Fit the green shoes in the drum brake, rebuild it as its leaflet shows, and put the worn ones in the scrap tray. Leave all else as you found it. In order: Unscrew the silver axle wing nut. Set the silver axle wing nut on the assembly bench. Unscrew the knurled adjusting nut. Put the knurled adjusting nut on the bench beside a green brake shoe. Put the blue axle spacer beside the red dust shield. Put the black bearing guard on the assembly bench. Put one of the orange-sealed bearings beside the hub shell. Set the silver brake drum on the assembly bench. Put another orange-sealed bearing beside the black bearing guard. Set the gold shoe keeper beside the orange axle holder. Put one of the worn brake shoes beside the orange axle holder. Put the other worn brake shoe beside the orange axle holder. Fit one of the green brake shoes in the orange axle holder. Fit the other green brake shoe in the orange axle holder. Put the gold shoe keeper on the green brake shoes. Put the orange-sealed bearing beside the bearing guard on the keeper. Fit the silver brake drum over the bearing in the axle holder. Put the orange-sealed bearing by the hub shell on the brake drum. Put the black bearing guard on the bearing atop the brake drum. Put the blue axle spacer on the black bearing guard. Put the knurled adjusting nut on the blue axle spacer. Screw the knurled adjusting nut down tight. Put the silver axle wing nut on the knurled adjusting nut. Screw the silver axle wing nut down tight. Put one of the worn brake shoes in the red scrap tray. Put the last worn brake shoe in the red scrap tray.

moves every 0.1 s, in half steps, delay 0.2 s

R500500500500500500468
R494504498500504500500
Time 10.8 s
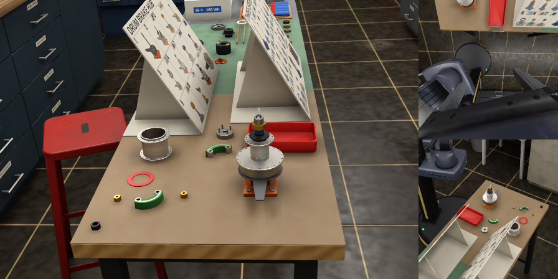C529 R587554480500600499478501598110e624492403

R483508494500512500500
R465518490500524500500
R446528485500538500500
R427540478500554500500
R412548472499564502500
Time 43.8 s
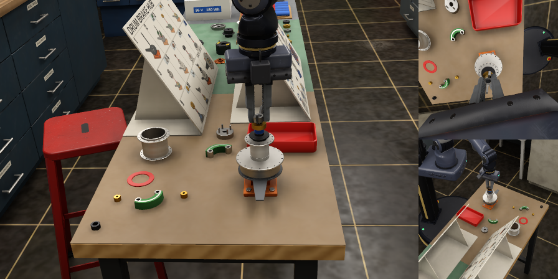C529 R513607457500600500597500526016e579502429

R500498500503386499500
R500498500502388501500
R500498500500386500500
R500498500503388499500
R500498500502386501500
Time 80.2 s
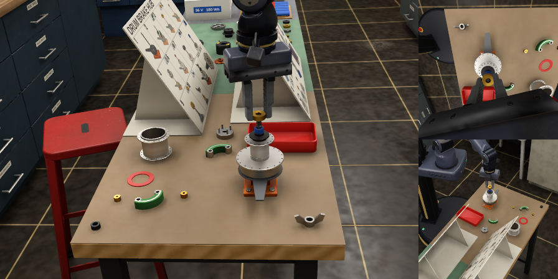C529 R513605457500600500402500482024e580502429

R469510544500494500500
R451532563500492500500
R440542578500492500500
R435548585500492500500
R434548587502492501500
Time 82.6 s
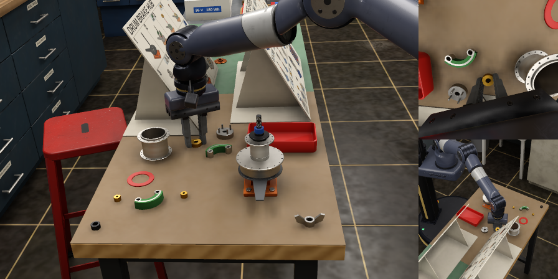C529 R480642500500600500406500467024e547551458

R503498499
hold
hold
R503500499
R503502499
R501504498
R503498499
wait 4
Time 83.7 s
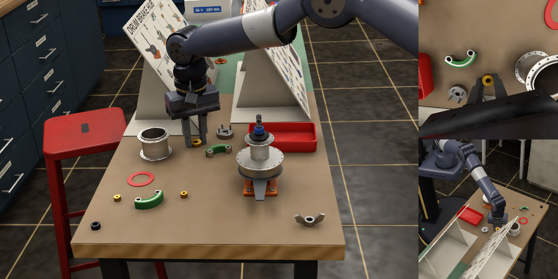C529 R480642500500600500406500467024e547550458

hold
R501498498500500500513
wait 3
R502492501
R502480501
R503460497500500500493
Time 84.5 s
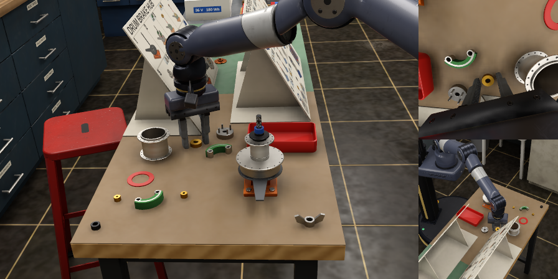C529 R480642499500600500406500467037e547550458

R508432490
R518416479500514500500
R530418464500550500500
R542426449500580500500
R550438437498592499500
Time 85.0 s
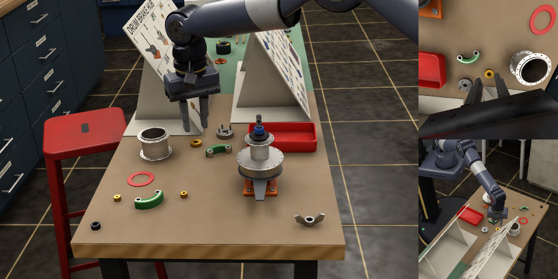C529 R483627496500600500403500476030e552536453

R553442430497596501500
R556444429500596500500
R558444429498598499500
R556444429498596499500
R555446431498594499500
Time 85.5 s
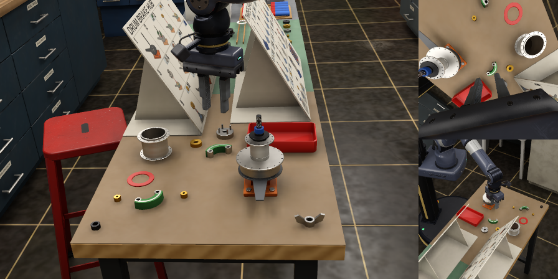C529 R496610479500600501421499561030e567513440

R552448432498594499500
R549458437498588499500
R540480449498574499500
R528508465498556499500
R516542480498528499500
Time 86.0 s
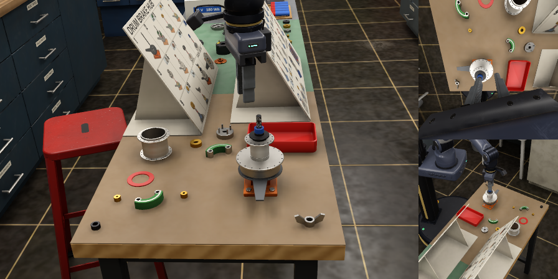C529 R510597461500600501495499600030e582501429

R507562492
R503562497
R501550498
R500530500
R502514501500500500470
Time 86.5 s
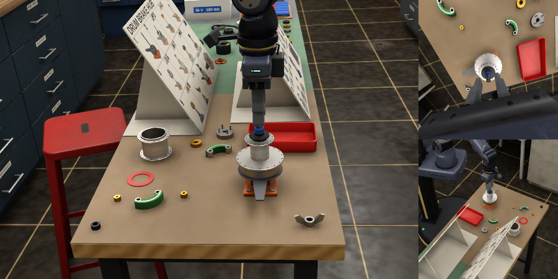C529 R513610457500600500514500599030e578503430

hold
hold
hold
hold
hold
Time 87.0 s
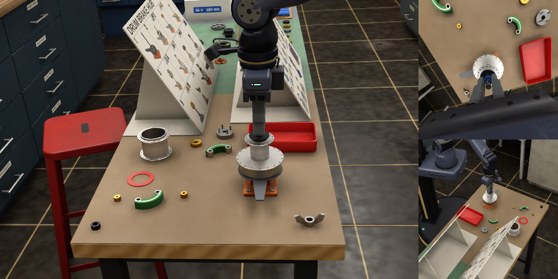C529 R513613457500600500514500599017e577504430

R500484500
R500468500
R503450499
R500440500
R489454502
R470480506
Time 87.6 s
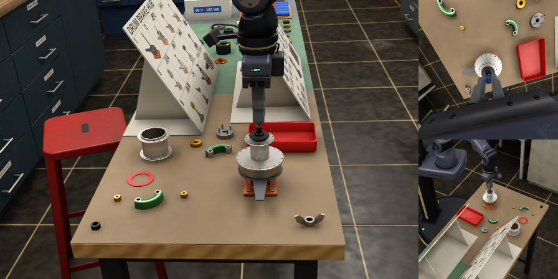C529 R513603457500600500514500599017e581501428

R445512512
R421534518
R405548521
R396552524501498503500
R393554525
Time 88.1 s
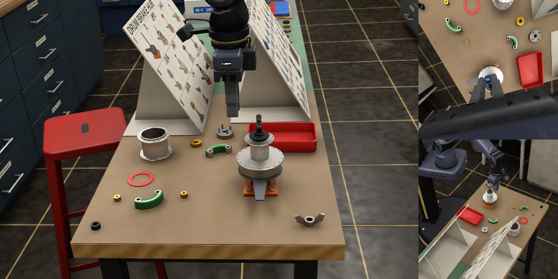C529 R496607461501600500514500599017e567511433

R394556523
R403566522
R419578517
R449588511
R477586504
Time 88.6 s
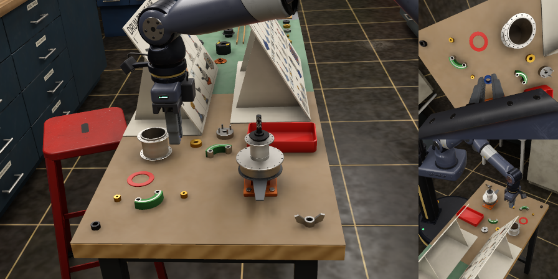C529 R471622466501600500513500599017e548532438

R493564502
R500542500
R502522501
R502512501
R503506499
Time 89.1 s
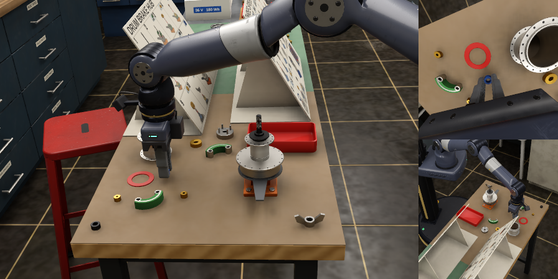C529 R466641467500600500513500599017e540548441

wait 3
R502498501
R502500501
R502504501
R503506499
R503498499
hold
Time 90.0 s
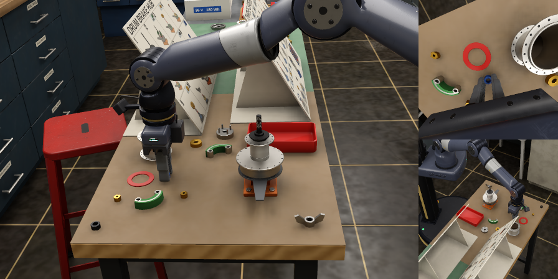C529 R466642467500600500513500599017e539549441

hold
hold
R502498501
hold
R502498501500500500511
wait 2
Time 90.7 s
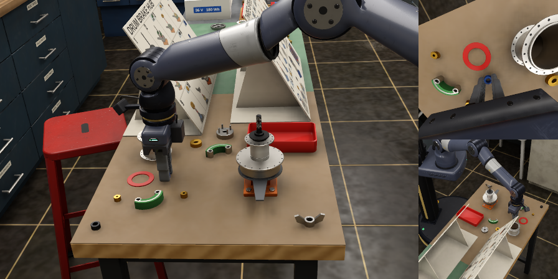C529 R466642467500600500513500599022e539549441

hold
R503494499
R503482499
R504462499
R510436497499500502503
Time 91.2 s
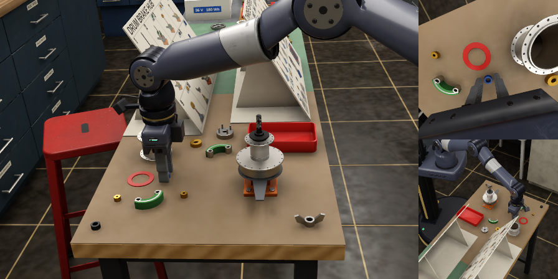C529 R466641467500600500513500599028e540548441

R525420494
R553416488
R579422482
R593432478
R599438479
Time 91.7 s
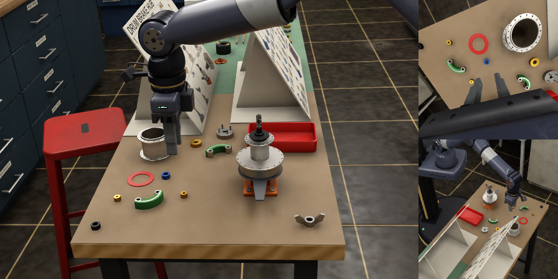C529 R476621465499600500513500599031e551528438

R601442479
R601444479
R597446478
R586454480
R565472485
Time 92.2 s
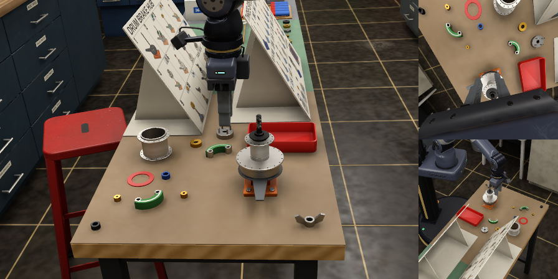C529 R503605459499600500513500599031e574506431

R541496492
R520530497
R506550500
R502552501
R500542500
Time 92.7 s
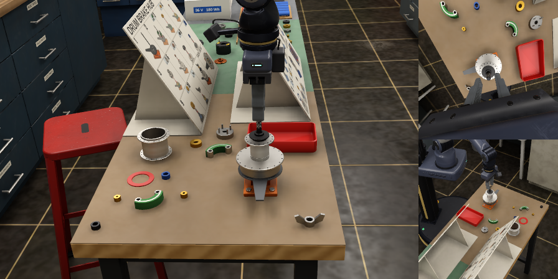C529 R513607457499600500513500599031e580502429

R500526500
R500512500500500500469
hold
hold
hold
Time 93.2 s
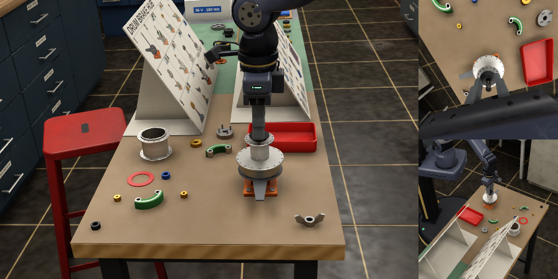C529 R513614457500600500513500599021e576504430

hold
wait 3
R502486501
R502470501
R503448499
R501436498
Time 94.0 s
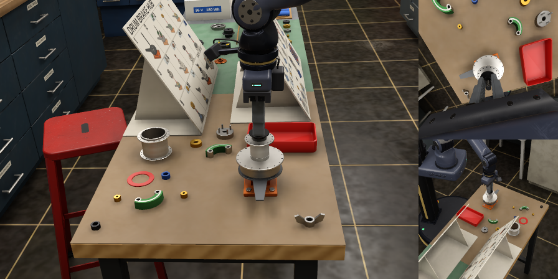C529 R513611457499600500513500599016e578503430

R496444494501498498500
R486464486501496498500
R467498473500490500500
R449528458500482500500
R431546445500478500500
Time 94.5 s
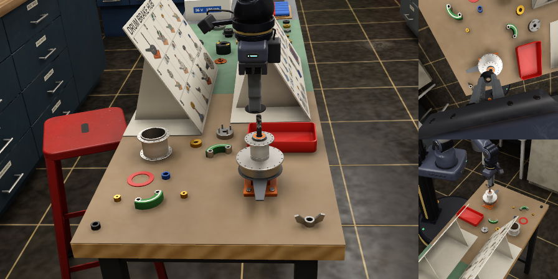C529 R509600454500600500509500600016e580502427

R421554437499474502500
R418558434499474502500
R418560434500474500500
R426570441500474500500
R436582449499476502500
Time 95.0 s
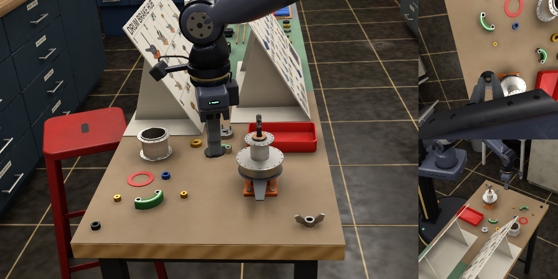C529 R490614438501600500488500599016e564511424

R458592468
R483588488499496502500
R497568497
R502542501
R502524501
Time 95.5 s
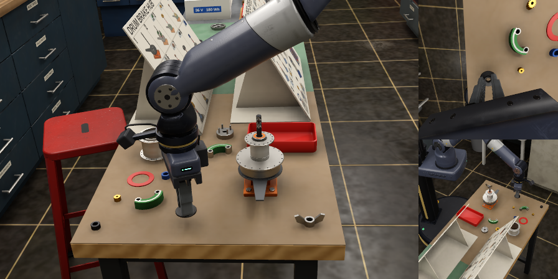C529 R478638429501600500474500597016e546529421

R502512501
R502504501
hold
hold
R502500501500500500510
R502500501500500500512
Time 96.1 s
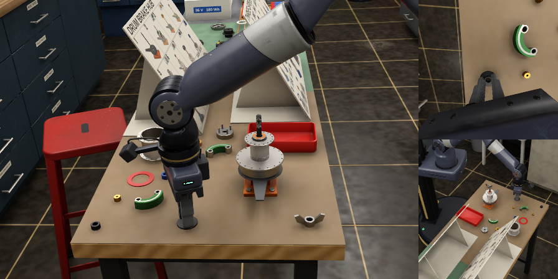C529 R478641429500600500474500597016e545530421

hold
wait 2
R502496501
R502484501
R502470501500500500509
R508444503
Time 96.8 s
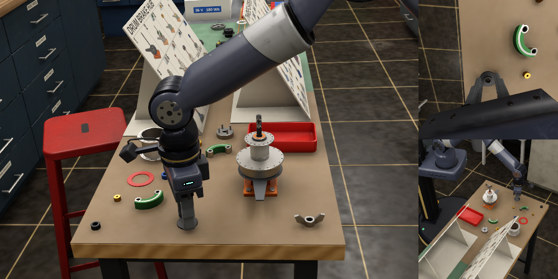C529 R478641429500600500474500597028e545530421

R514422509500502500500
R532410524500510500500
R551410540500516500500
R568422552500522500500
R576438560500526500500
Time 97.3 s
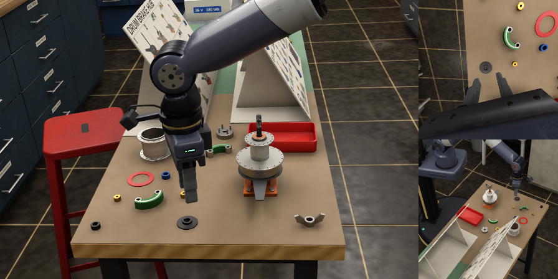C529 R483623433500600500479500598037e557517422

R583444564500526500500
R583446564500526500500
R576450560501524498500
R564460551501520498500
R550478539501516498500
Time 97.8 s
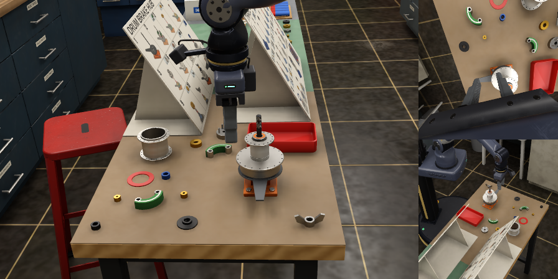C529 R504606449499600500503500600037e576503427

R532504524501510498500
R515534512
R503556503500502500500
R500560500
R500548500
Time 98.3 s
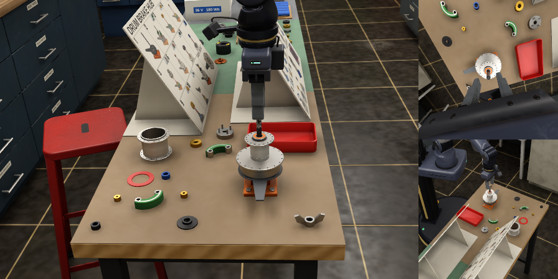C529 R513605457500600500513500599037e580502429

R502530501
R502516501500500500462
hold
R501500498
hold
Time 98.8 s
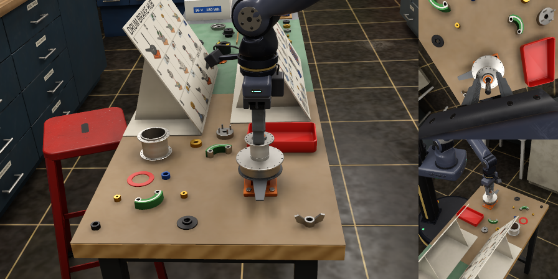C529 R513616457500600500514500599029e575505431

hold
hold
R502486501
R502472501
R502452501
R500438500
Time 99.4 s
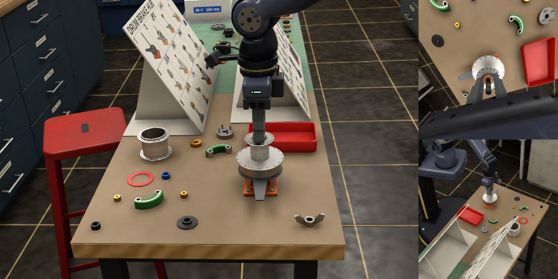C529 R513614457500600500514500599024e577504430

R500434500
R497446503
R482476515500504500500
R465508526500510500500
R447534540500516500500
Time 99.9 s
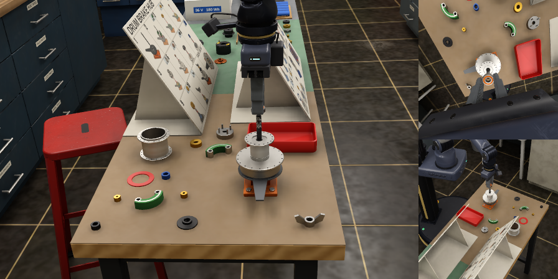C529 R512600457500600500514500599024e582501428

R433546550500520500500
R424554557499522502500
R419556560501524503500
R418558562501524503500
R419560560501524503500
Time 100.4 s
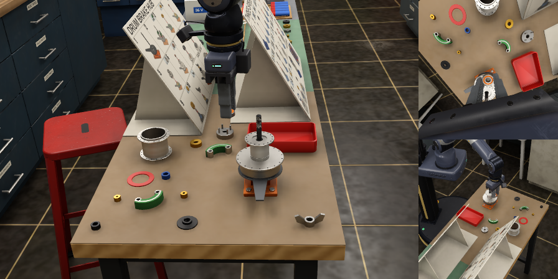C529 R495611470500600499531500595024e562517439

R427564554501522503500
R439570544502518501500
R462578529500512500500
R484578513
R496556505501500503500
